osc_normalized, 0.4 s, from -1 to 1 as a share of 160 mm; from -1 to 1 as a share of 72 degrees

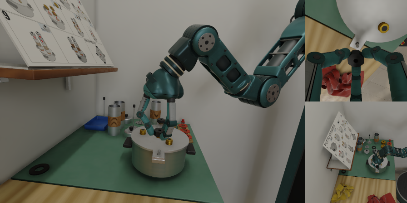R 560 185 174, 0 2 -100, -100 6 0, 25, tips 0 -21 151, 18 10 152, -18 10 152. Base. Camera 576 568 341, 2 -97 -22, -100 -4 7

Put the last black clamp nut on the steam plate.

[-0.015, -0.003, -0.107, -0.001, -0.006, 0.000, 0.86, 0.000, 0.000, 0.000, 0.000, 0.000, 0.000, 0.000, 0.000, 0.000, 0.000, 0.000, 0.000]
